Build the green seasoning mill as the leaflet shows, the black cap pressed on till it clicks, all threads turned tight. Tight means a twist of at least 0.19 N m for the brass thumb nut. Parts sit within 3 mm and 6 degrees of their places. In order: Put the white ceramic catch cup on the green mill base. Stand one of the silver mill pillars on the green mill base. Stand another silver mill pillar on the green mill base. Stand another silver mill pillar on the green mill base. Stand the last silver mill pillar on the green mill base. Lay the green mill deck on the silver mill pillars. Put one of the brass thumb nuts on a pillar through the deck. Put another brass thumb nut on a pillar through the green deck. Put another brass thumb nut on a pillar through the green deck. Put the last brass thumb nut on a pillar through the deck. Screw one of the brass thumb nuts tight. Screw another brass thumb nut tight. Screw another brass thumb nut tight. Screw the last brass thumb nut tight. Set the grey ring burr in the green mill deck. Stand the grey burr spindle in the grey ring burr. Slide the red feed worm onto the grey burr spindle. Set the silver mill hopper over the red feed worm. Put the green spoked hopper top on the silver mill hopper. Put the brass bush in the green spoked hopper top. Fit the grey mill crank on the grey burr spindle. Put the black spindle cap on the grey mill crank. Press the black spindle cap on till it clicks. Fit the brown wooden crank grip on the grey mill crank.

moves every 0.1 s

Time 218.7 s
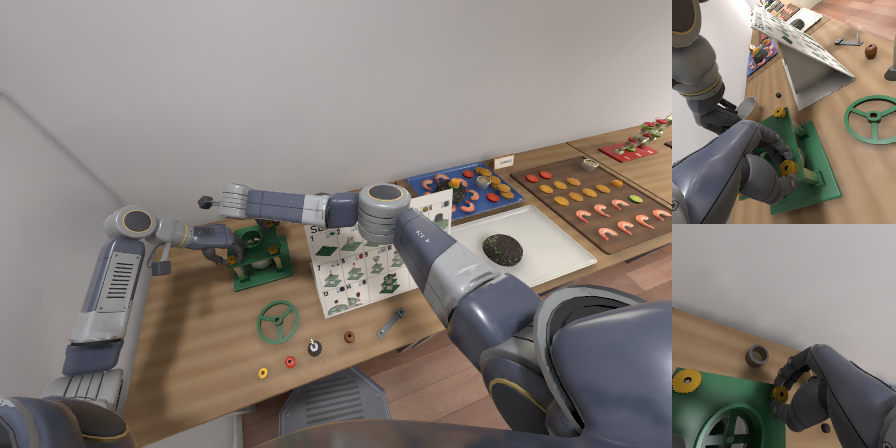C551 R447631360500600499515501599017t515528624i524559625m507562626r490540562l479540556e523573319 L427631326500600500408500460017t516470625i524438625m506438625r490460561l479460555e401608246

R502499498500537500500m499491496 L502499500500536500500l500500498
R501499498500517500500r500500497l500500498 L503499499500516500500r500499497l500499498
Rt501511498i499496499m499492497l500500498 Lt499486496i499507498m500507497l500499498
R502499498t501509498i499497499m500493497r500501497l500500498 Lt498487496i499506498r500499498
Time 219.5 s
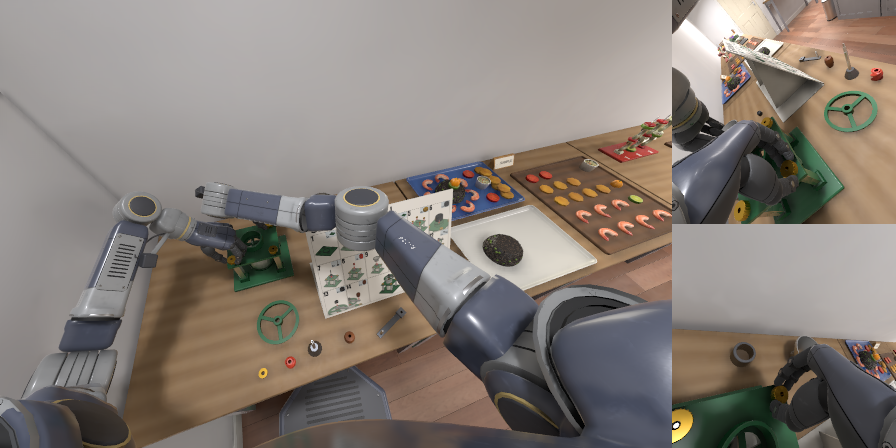C552 R447631359500600500538500592019t515528624i524560625m506563626r491541558l479540553e513570313 L428631326500600500402500482019t516471625i524438625m506438626r490458557l478459551e397603253

R502499497t500498500i500502500m500502500r500499501 L502498499t500502500i500497500m500498500
R502499497500498500500t500497500i500503500m500503500 L502498499500498500500t500503500i500496500m500496500
R502499498500491500500t500496500i500505500m499505500r500500501 L501498499500491500500t500504500i500495500m500495500
R502499499500481500500t500498500i500507500m500506499r500500502l500500502 L501499499500481500500t499504499i500496500m500494500r500500503l501501502
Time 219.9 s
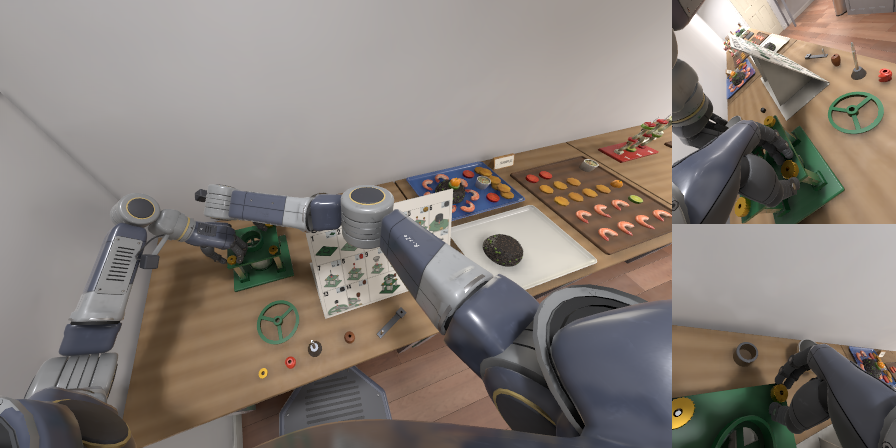C552 R447631359500600500528500596027t515524624i524565625m506567626r491540559l479540553e515571315 L428631326500600500404500472027t516475625i524433625m506433626r490460558l478460552e398604251

R502499500500467500500i500507500m500504499r499501504 L502500499500466500500t499502499r500501504l501502503e510517476
R502499500500455500500i500504500r499501504l500500504 L502500499499454501500l501501505
R502499499500450500500i500501500r500500504e547502515 L501499499500450501500i499499500m501500500r500499504
R502499498500450500500r500499503l500500503 L501499500500450500500r500499504
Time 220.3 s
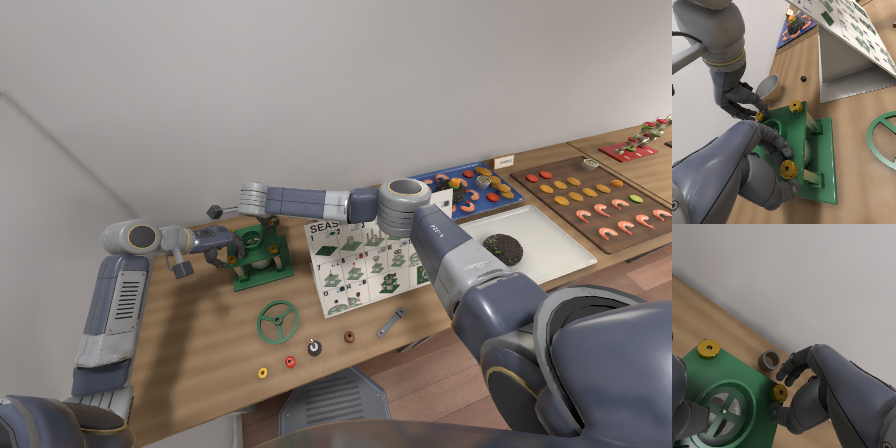C551 R447631359501600500472500596031t515524624i524570625m506570625r490541563l478540557e533572322 L427631326500600500435499424030t515476624i524431625m506431625r490460562l479461557e405613240

R501499499500454501500r500500502e534501506 L501499500500454500500l500500502
R500499500499458501500r500500502e524497504 L501499500500459500500l500500502
R500499500500461500500l501500501 L500500499500462500500r500500501
R501499500500463501500m500499500 L500500499500463501500
